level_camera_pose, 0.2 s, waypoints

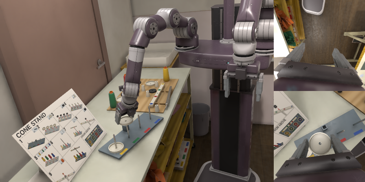R -150 660 1129, -28 87 42, 83 0 56, 75. L 316 449 832, 0 100 0, 85 0 -53, 94. Base. Camera 795, -6 42 91, 99 13 0
R462665532472587542583500556075 L579612458500600500585500447094 B500500500

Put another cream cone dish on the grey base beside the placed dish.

R463666532472587542583500556072
